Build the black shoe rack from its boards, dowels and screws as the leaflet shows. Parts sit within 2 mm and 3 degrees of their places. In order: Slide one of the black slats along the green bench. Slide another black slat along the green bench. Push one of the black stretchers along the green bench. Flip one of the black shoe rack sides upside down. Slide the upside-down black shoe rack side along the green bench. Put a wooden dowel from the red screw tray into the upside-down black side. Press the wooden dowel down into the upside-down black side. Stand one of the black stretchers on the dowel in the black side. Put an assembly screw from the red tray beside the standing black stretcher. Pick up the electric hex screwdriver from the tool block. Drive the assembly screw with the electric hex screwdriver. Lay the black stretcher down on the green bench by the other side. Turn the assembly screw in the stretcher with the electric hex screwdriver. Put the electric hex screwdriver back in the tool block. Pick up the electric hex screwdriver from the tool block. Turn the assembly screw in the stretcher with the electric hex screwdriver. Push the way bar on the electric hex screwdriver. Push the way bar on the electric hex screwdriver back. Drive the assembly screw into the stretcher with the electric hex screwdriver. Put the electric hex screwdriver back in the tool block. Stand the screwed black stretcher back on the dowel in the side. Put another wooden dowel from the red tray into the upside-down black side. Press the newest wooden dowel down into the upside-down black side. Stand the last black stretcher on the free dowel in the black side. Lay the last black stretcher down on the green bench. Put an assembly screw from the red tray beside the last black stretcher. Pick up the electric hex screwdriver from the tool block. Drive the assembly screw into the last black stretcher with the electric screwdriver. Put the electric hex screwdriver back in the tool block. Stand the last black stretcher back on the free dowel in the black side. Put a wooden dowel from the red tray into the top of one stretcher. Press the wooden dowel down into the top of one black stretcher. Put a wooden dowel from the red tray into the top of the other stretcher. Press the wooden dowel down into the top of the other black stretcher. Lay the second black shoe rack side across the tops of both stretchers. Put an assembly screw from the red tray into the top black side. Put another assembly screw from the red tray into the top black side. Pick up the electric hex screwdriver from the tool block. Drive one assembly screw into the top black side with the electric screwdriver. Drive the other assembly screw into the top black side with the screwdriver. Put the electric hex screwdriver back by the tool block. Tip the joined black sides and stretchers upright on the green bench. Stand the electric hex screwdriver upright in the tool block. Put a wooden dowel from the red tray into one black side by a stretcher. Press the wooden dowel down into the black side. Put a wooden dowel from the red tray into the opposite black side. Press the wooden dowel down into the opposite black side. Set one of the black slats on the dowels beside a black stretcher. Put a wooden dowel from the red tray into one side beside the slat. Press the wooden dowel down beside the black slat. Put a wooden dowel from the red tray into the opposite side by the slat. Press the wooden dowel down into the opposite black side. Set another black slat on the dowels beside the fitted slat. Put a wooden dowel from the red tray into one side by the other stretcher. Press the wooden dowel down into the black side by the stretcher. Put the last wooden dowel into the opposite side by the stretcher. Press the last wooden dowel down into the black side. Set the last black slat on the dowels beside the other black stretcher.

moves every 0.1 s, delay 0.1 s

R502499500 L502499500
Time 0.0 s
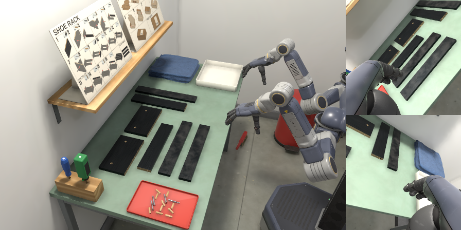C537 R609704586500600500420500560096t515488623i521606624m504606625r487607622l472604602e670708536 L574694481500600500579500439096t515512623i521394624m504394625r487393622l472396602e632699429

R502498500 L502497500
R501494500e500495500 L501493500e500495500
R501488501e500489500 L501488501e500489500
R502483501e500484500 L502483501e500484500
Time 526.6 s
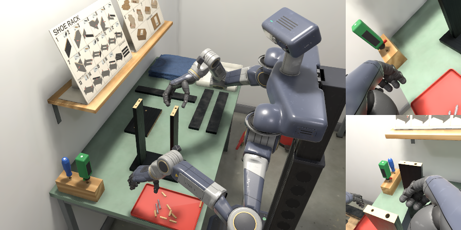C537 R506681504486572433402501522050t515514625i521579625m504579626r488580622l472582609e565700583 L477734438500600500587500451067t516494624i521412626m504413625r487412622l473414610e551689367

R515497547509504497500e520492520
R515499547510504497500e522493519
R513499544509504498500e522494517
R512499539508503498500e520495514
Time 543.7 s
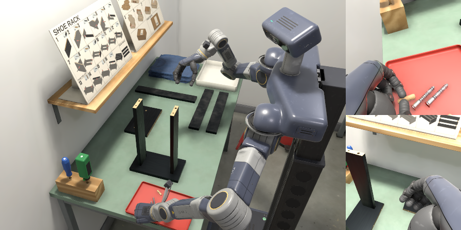C537 R516679540484587453405501532050t515514625i521579625m504579626r488580622l472582609e581694597 L476772434507593537598500481000t518464606i519447608m507456565r490459557l479460552e539673369

Lm500499498r500499499l500499499
hold
hold
Lr499499499l500499499
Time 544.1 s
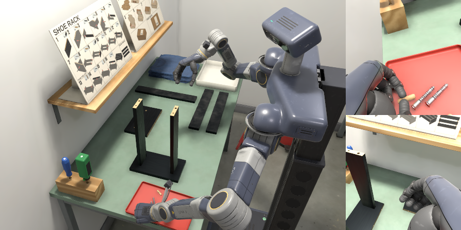C537 R516679540484587453405501532050t515514625i521579625m504579626r488580622l472582609e581694597 L476772434507593537598500481000t518464606i519447608m507455563r490458556l478459551e539673369

hold
hold
hold
hold
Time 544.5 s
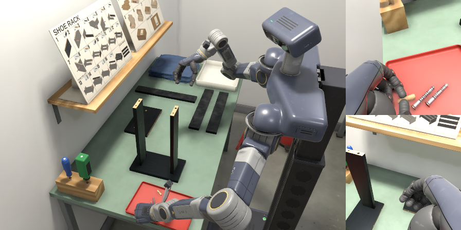C537 R516679540484587453405501532050t515514625i521579625m504579626r488580622l472582609e581694597 L476772434507593537598500481000t518464606i519447608m507455563r490458556l478458551e539673369

hold
hold
hold
hold
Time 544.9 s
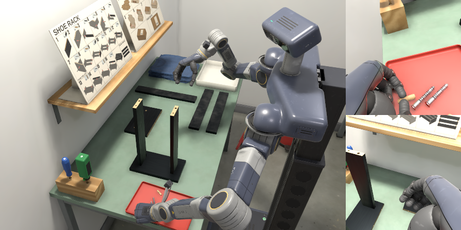C537 R516679540484587453405501532050t515514625i521579625m504579626r488580622l472582609e581694597 L476772434507593537598500481000t518464606i519447608m507455563r490458556l478458551e539673369

hold
hold
hold
hold
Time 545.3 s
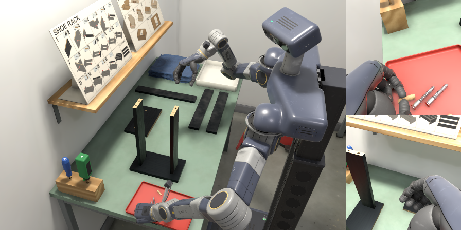C537 R516679540484587453405501532050t515514625i521579625m504579626r488580622l472582609e581694597 L476772434507593537598500481000t518464606i519447608m507455563r490458556l478458551e539673369

hold
hold
hold
hold
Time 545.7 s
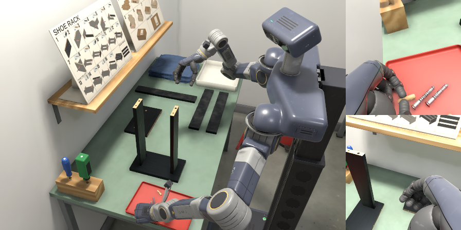C537 R516679540484587453405501532050t515514625i521579625m504579626r488580622l472582609e581694597 L476772434507593537598500481000t518464606i519447608m507455563r490458556l478458551e539673369

hold
hold
L501499500
L501498500
